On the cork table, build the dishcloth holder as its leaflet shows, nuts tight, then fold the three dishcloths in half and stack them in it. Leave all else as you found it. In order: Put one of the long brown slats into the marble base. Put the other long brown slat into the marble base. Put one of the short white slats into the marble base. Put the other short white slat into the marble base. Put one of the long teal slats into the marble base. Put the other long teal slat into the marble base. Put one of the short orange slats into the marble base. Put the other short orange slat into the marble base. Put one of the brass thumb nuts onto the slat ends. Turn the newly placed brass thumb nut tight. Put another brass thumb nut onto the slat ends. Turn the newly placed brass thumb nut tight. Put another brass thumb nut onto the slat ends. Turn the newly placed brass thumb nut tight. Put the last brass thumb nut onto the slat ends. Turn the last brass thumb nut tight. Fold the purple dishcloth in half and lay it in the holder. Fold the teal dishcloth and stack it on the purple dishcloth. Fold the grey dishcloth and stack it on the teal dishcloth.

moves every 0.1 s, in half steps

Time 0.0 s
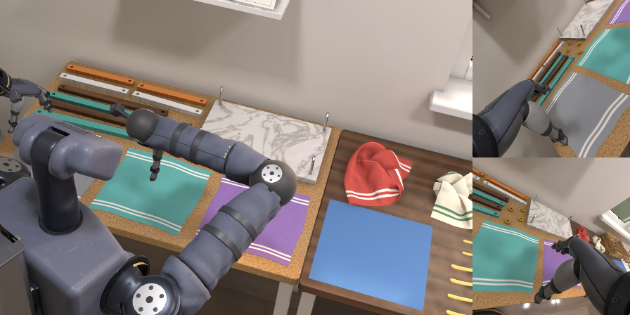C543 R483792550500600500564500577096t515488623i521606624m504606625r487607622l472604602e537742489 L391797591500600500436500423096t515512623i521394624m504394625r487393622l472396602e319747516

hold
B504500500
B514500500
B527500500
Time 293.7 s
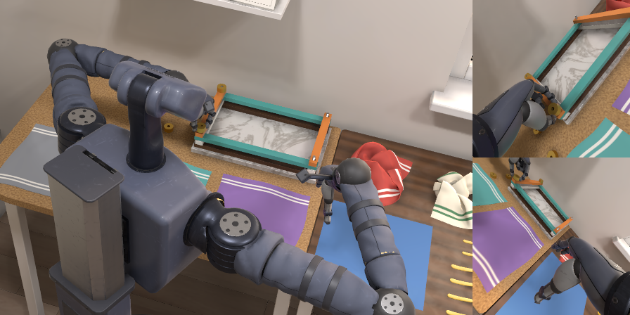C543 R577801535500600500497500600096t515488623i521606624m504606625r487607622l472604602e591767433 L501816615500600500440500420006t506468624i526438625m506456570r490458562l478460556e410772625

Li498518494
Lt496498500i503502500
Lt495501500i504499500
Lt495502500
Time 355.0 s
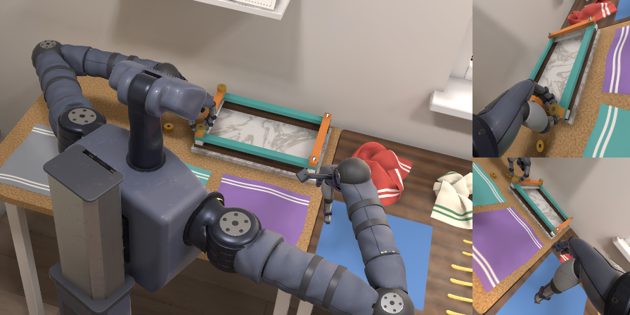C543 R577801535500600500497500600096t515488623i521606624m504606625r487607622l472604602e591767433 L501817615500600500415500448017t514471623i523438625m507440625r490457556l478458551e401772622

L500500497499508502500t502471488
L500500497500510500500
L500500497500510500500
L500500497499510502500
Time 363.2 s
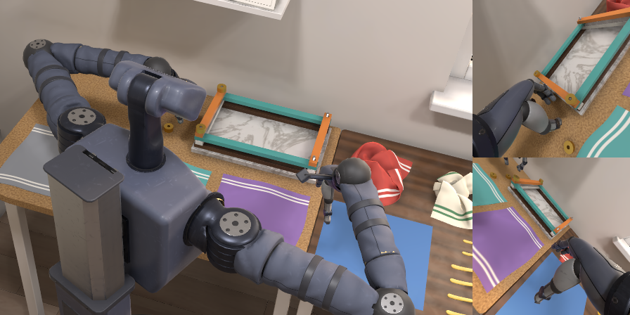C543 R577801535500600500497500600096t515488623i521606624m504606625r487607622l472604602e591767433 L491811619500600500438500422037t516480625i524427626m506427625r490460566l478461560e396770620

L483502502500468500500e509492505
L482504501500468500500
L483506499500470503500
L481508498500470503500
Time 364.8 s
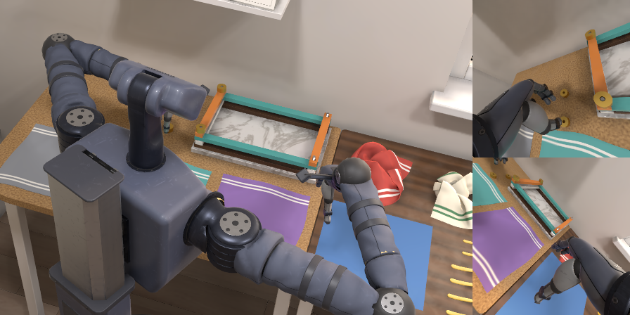C543 R577801535500600500497500600096t515488623i521606624m504606625r487607622l472604602e591767433 L475817617500600500523500403037t516480625i524427626m506427625r490460566l478461560e407767624

L497502500499494502500
L498500499500498500500
hold
L500500500
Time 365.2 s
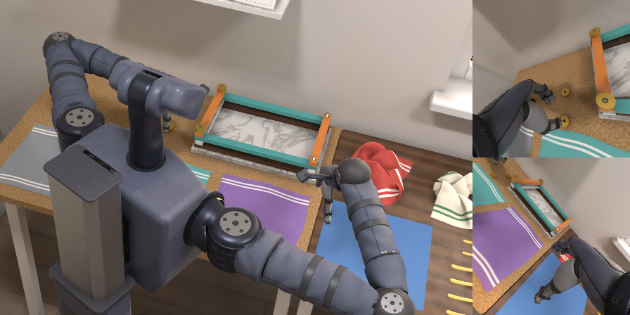C543 R577801535500600500497500600096t515488623i521606624m504606625r487607622l472604602e591767433 L475817617500600500526500403037t516480625i524427626m506427625r490460566l478461560e408767624

hold
Lt499503500i499495501m500504498
Lt499513501i497484502m499517487
Lt499524500i494474500m499527469
Lt500528498i493474497m500524460
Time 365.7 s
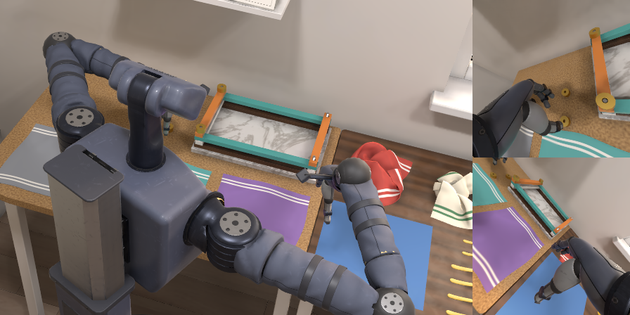C543 R577801535500600500497500600096t515488623i521606624m504606625r487607622l472604602e591767433 L475818617500600500526500403048t515491626i521411628m505445612r490460566l478461560e408767625

Lt500521497i494483496m501513466
hold
Lm500501493
Lm500499495
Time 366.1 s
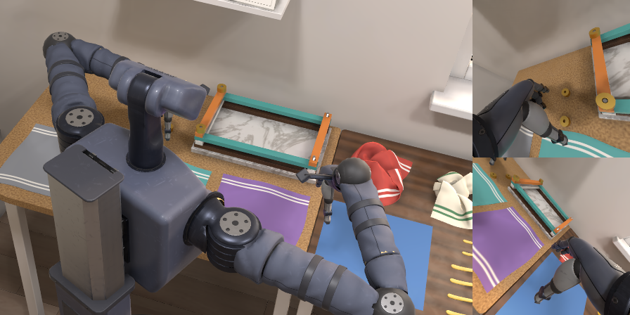C543 R577801535500600500497500600096t515488623i521606624m504606625r487607622l472604602e591767433 L475818617500600500526500403070t515512623i515395624m506458578r490460566l478461560e408767625

Lt501492501i500504501
L498502499t501484502i500511502
L498504496t500484501i500511501e500492500
L497508495t500488500i500513500e497488500
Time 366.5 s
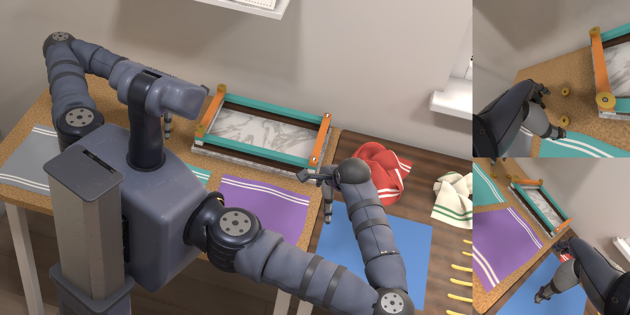C543 R577801535500600500497500600096t515488623i521606624m504606625r487607622l472604602e591766433 L474818617500600500526500403053t515499625i515404626m506456574r490460566l478461560e408766625

L497510495t500489500i500511500e497490500
L495512493t500486500i500512500e500494500
L495514491t500487500i500513500e499494502
L495516491t500496500i500512500e499496502
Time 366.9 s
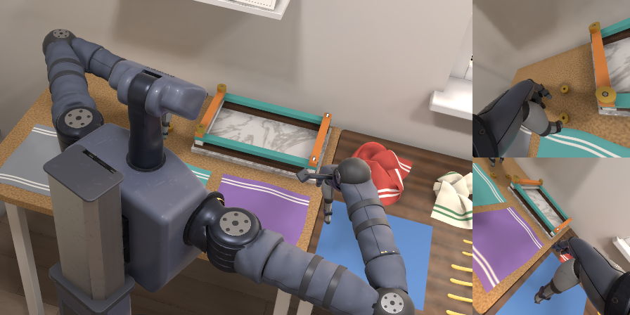C543 R577801535500600500497500600096t515488623i521606624m504606625r487607622l472604602e591767433 L474821615500600500526500403031t515484625i515419625m506456574r490460566l478461560e408765624

L496514492t500498500i500505500e502500501
L495514493t500499500i500504500e503502500
L495516493e499502502
L497518495t500498499i500504499
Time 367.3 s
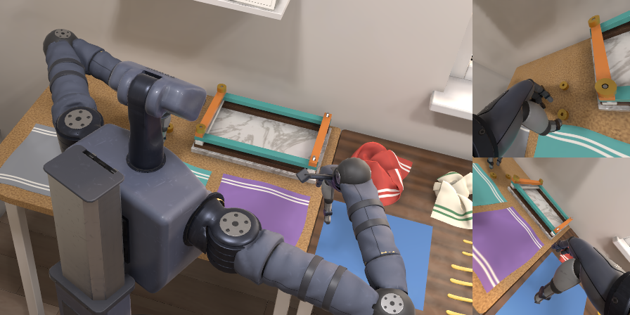C543 R577801535500600500497500600096t515488623i521606624m504606625r487607622l472604602e591767433 L473824614500600500526500403025t515481625i515426625m506456574r490460566l478461560e408765625

L497518495t501489498i501512498m500500498r500499498l501499498
L498516496t500496499i500504499m500500499r500499500l501500500
L498516499t500491499i500508499m500500498r500500498l501500498
L500516500t499505501i499493501m500500501r500500501l500500501
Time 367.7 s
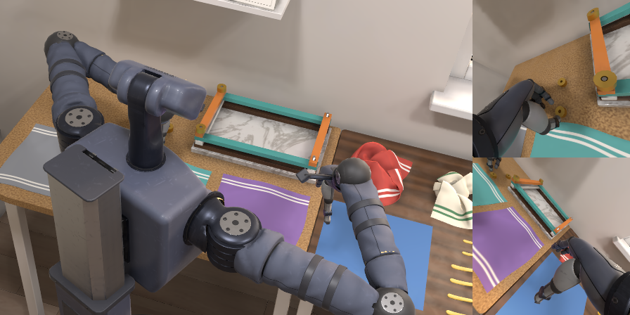C543 R577801535500600500497500600096t515488623i521606624m504606625r487607622l472604602e591766433 L472828613500600500526500403015t515475623i516433624m506456573r490459565l479461559e409767625

L498514499l500500501
L500510500m500500502
L500506500
hold
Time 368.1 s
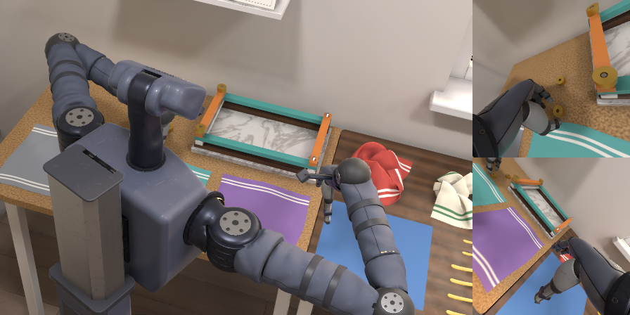C543 R577801535500600500497500600096t515488623i521606624m504606625r487607622l472604602e591766433 L472830613500600500526500403022t515479624i515427625m506457574r490459566l479461560e409768625

hold
L500500500
hold
L500502500
L500506500
L500508500
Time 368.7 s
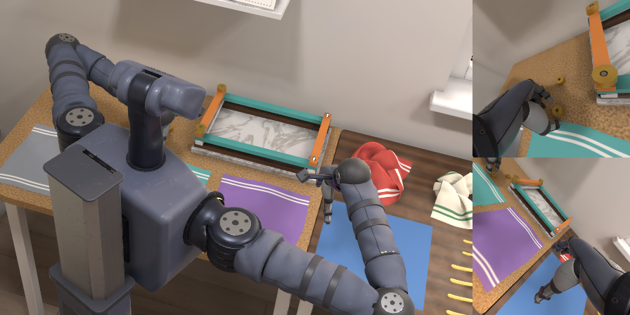C543 R577801535500600500497500600096t515488623i521606624m504606625r487607622l472604602e591766433 L472831613500600500526500403023t515480624i515427625m506457574r490459566l479461560e409768625

L500510500
L498510499
L498510499
L500510500
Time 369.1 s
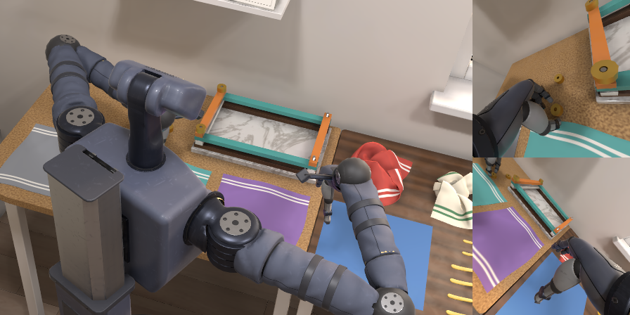C543 R577801535500600500497500600096t515488623i521606624m504606625r487607622l472604602e591766433 L472834613500600500526500403023t515480624i515427625m506457574r490459566l479461560e409769625

L500508500
L500506500
L500506500
L500506500
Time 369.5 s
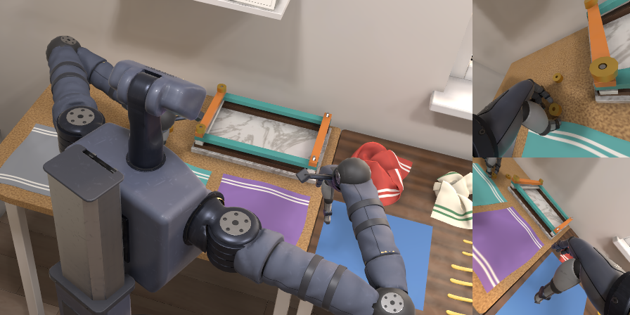C543 R577801535500600500497500600096t515488623i521606624m504606625r487607622l472604602e591766433 L472835613500600500526500403023t515480624i515427625m506457574r490459566l479461560e410770625

hold
L500502500
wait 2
Lt501495500i500503500
Li500504500
Lt501495500
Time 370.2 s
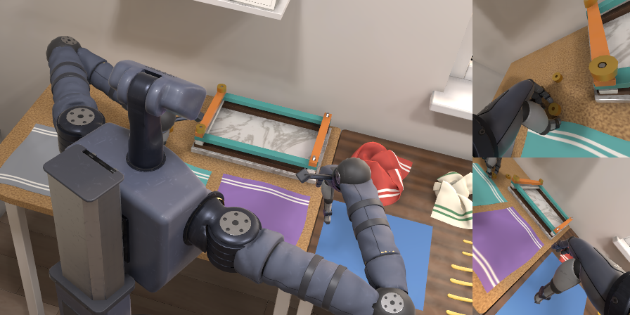C543 R577801535500600500497500600096t515488623i521606624m504606625r487607622l472604602e591766433 L472835613500600500526500403020t515478624i515429625m506457574r490459566l479461560e410771625

Lt500495500i500504500
Lt500495500i500504500
Li500504500
Lt500494500i500504500
Lt500494500i500499500
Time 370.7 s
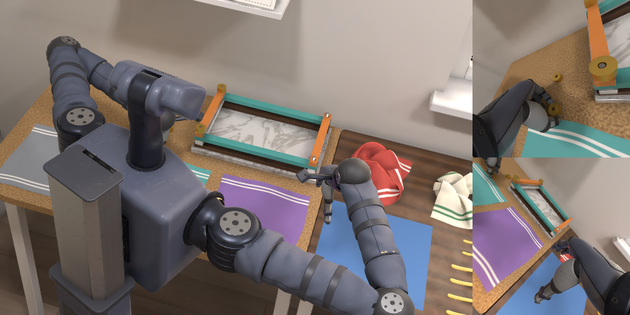C543 R577801535500600500497500600096t515488623i521606624m504606625r487607622l472604602e591766433 L472835613500600500526500403014t515474625i515433626m506457574r490459566l479461560e410771625

Lt500496500i500499500
Lt501492498i501507499m500500499
Lt501487496i501513497m500500497r500500497l500500498
Lt502483495i502517496l501500497
Lt501485496i501514496m500500497r500500497
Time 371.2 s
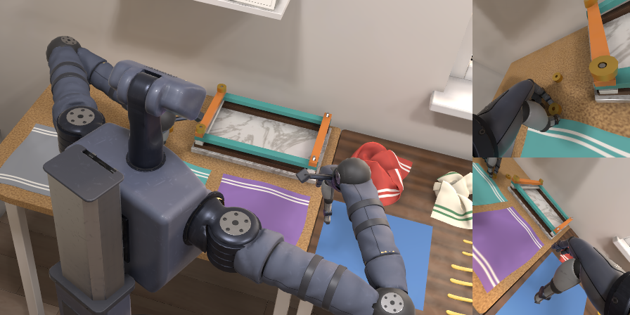C543 R577801535500600500497500600096t515488623i521606624m504606625r487607622l472604602e591766433 L472835613500600500526500403011t515472625i515435625m506457571r490460563l479461557e410771625

Lt501488497i502511497m500500497r500500497l501499497
Lt501492498i501507498m500500497r500500497
Lm500500497l500500498
Lm500500497r500500497l500500498
L500500500m500500497r500499498
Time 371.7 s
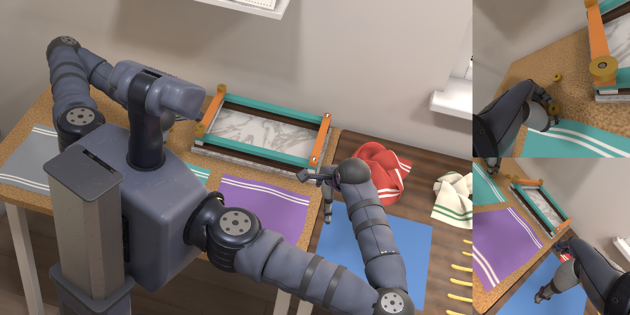C543 R577801535500600500497500600096t515488623i521606624m504606625r487607622l472604602e591766433 L472835613500600500526500403011t515472625i515434625m506456568r490460560l479460554e410771625

L502490501
L502476504m500499499r500499499l500499499
L504458508500502500500
L508446512500506500500
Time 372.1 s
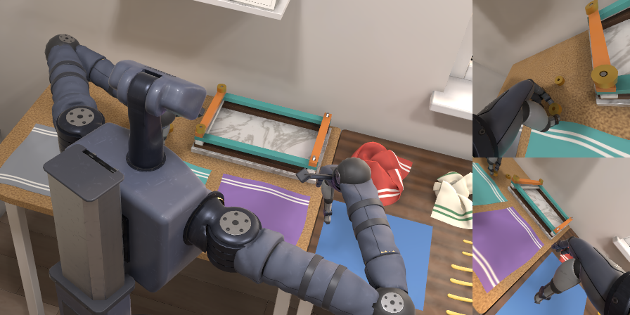C543 R577801535500600500497500600096t515488623i521606624m504606625r487607622l472604602e591766433 L472830614500600500526500403012t515472625i515434625m507456565r490459558l478459553e409768625

L513436518500510500500t500490498i501509498m500500499r500499499e485462496
L520430523500514500500t501489497i502510497l500499499
L527434521500516500500t501487497i502512497m500500498r500499498
L530444516500520500500t501486496i502513496l500499499
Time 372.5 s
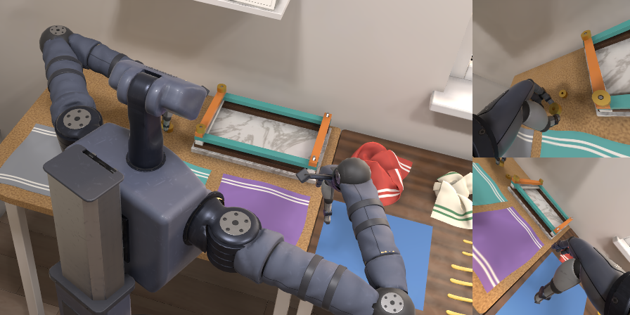C543 R577801535500600500497500600096t515488623i521606624m504606625r487607622l472604602e591766433 L477816618500600500516500401011t515471625i515434625m507456564r490458557l478458552e407761624

L539462508500526500500t501485496i501514496l500500499
L550476501500530500500t501484496i502515496
L554482497500530500500m500499499
L555484495501532498500
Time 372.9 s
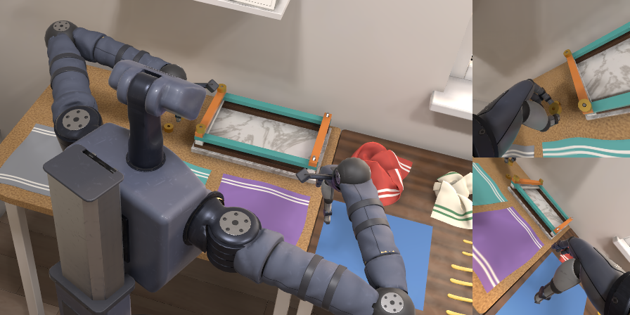C543 R577801535500600500497500600096t515488623i521606624m504606625r487607622l472604602e591766433 L487810619499600500495500400011t515471625i515434625m507455563r490458556l478458551e411758625

L554484497500532497500r499499499
L554484497498532499500
L554484497500532500500e526486503
L556486494501532498500e530484501
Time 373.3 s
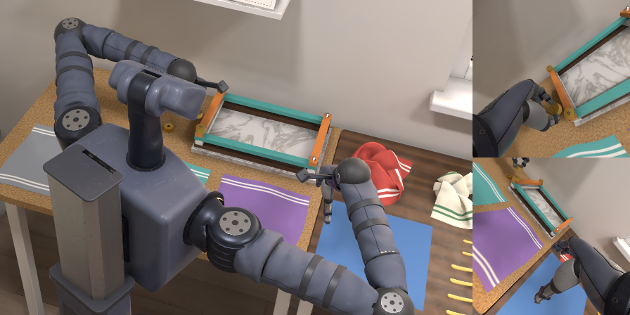C543 R577801535500600500497500600096t515488623i521606624m504606625r487607622l472604602e591767433 L499806618499600500471500404011t515471625i515434625m507455562r489457556l478458551e417756626

L562492486501530498500
L569498478498530499500
L574502474498530499500t502487496i502513496
L575502473501528498500t502486496i502515496
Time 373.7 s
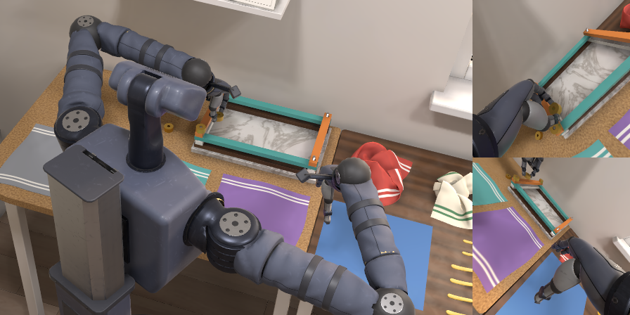C543 R577801535500600500497500600096t515488623i521606624m504606625r487607622l472604602e591767433 L514805614500600499449499414011t515471625i515434625m507455562r489457556l478458551e427755627

L574502472501528498500
L574502472498530499500t501485496e555496498
L575500473498530499500
L575500473501530498500
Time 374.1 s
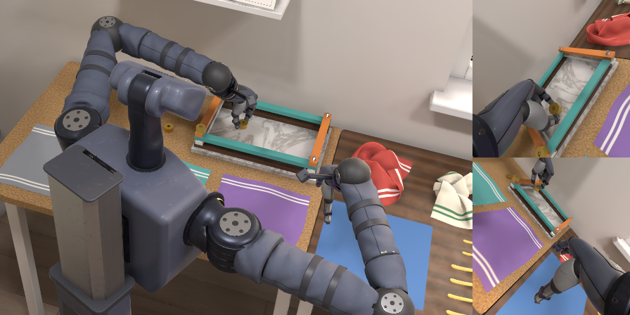C543 R577801535500600500497500600096t515488623i521606624m504606625r487607622l472604602e591767433 L531806608499600499431499427011t515471625i515434626m507455562r489457556l478458551e441755627

L574502472501530498500
L572502473498530499500
L574502474498530499500e553502488
L574502474501530498500
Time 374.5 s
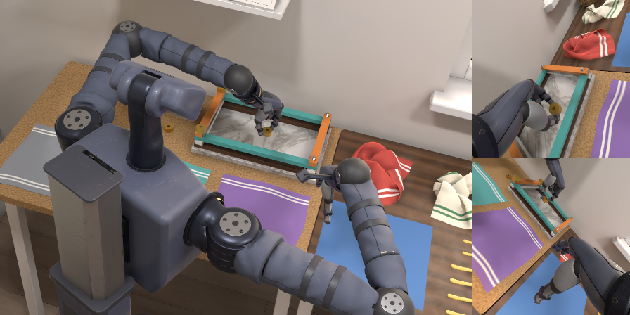C543 R577801535500600500497500600096t515488623i521606624m504606625r487607622l472604602e591767433 L547806603499600499416499445011t515471625i515434626m507455562r489457556l478458551e453756625

L574502472501530498500
L575502473500528497500
L574504474498524499500
L572506473500520500500
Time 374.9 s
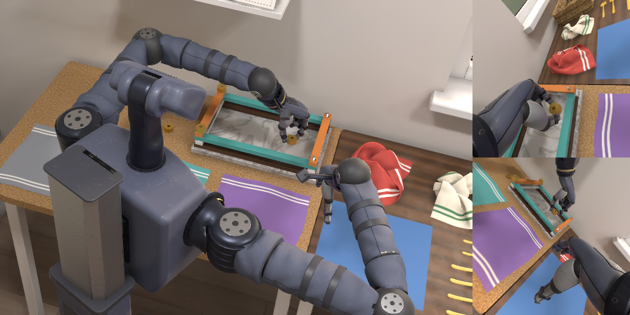C543 R577801535500600500497500600096t515488623i521606624m504606625r487607622l472604602e591767433 L564807597499600499407499464011t515471625i515434626m507455562r489457556l478458551e466758621

L566508475501512498500e555506472
L556506478e547502473
L541504484e536498477
L527504488t500488496i502513496e527500483
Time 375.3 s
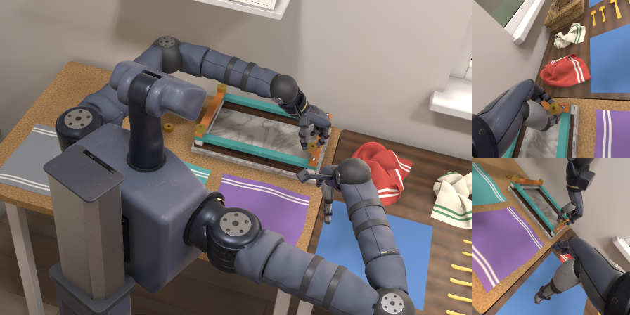C543 R577801535500600500497500600096t515488623i521606624m504606625r487607622l472604602e591767433 L576809592500600500405500469011t515471625i515434626m507455562r489457556l478458551e478759615

L514502496t500489497i502512497e515504491
Lt500493498i501508498
Lm500501501r500500501
Lm500501502l501500501
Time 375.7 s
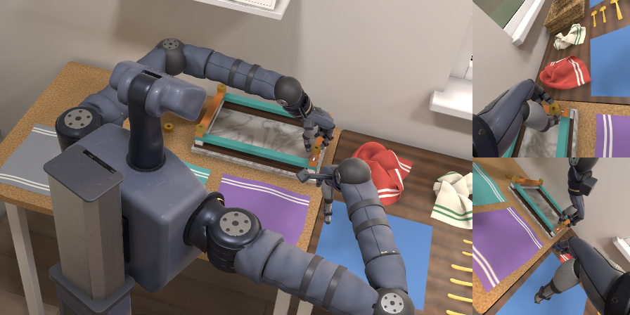C543 R577801535500600500497500600096t515488623i521606624m504606625r487607622l472604602e591767433 L578809592500600500405500469012t515472625i515434625m507455563r489457556l478458551e479759614

Lr500501502
L500502500
L500506500
L500510500
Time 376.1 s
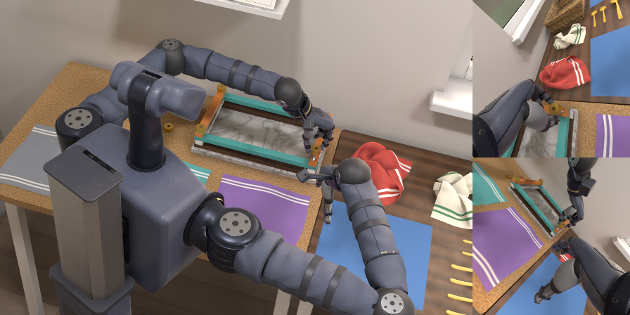C543 R577801535500600500497500600096t515488623i521606624m504606625r487607622l472604602e591767433 L578810592500600500405500469011t515471624i515434626m507456564r490458558l478458552e479760614

L500510500
L498508499
L498508499
L500510500
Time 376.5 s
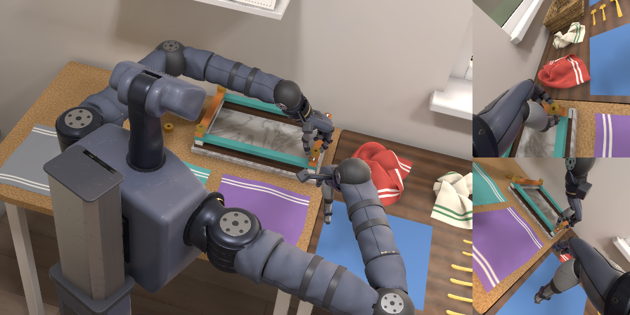C543 R577801535500600500497500600096t515488623i521606624m504606625r487607622l472604602e591767433 L578812591500600500405500469011t515471624i515434626m507456564r490458558l478458552e479761614

L500510500
L500508500
L500508500
L500506500
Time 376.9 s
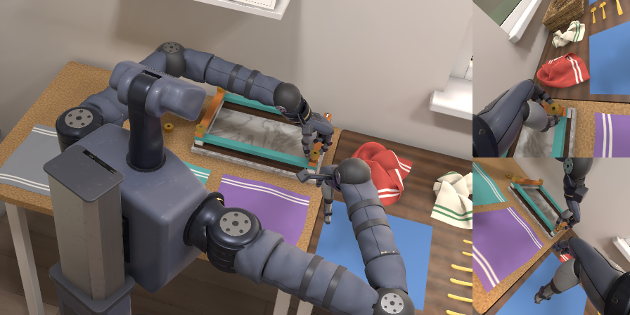C543 R577801535500600500497500600096t515488623i521606624m504606625r487607622l472604602e591767433 L578814592500600500405500469011t515471624i515434626m507456564r490458558l478458552e479762614

L500506500
hold
L498504499
L498504499
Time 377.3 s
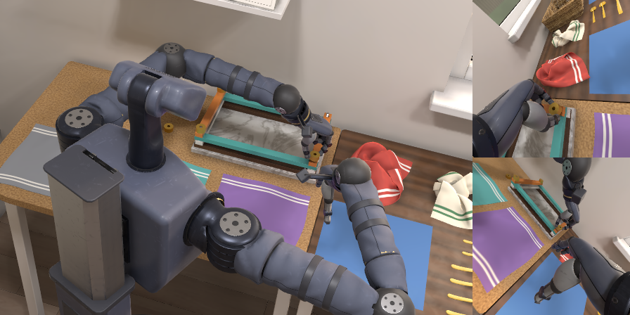C543 R577801535500600500497500600096t515488623i521606624m504606625r487607622l472604602e591767433 L578815591500600500405500469011t515472624i515434626m507456564r490458558l478458552e479763614

hold
L500502500
L500502500
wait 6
L501502498
hold
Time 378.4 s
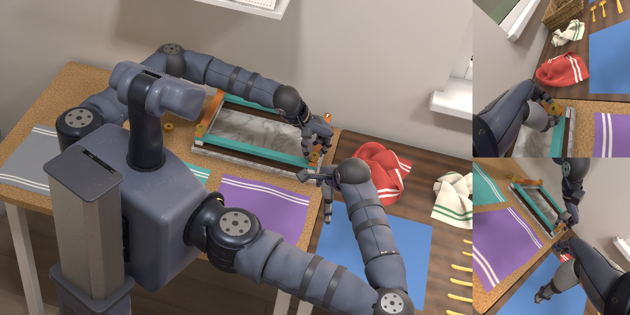C543 R577801535500600500497500600096t515488623i521606624m504606625r487607622l472604602e591767433 L578816591500600500405500469012t514472625i515435625m507456564r490458558l478458552e479763614

hold
Lt501486496i502513496
Lt500499499i500501499m500500502r500500502l500500501
Lt500505500i500495500m500500503l500501502
Lm500500503r500501503
Lm500500503l501501502
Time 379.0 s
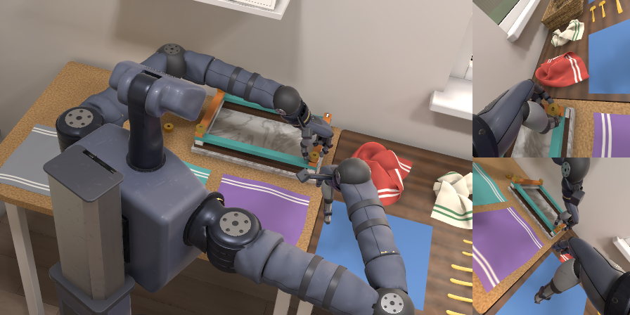C543 R577801535500600500497500600096t515488623i521606624m504606625r487607622l472604602e591767433 L578816591500600500405500469018t514476624i515431625m507456567r490458560l478459554e480763614

Lr500501502l501500502
Lm500500502r500500502
Lt500497500i500504500
Lt501489498i501511498l500500501
Lt501482497i502517497m500500501r500500501
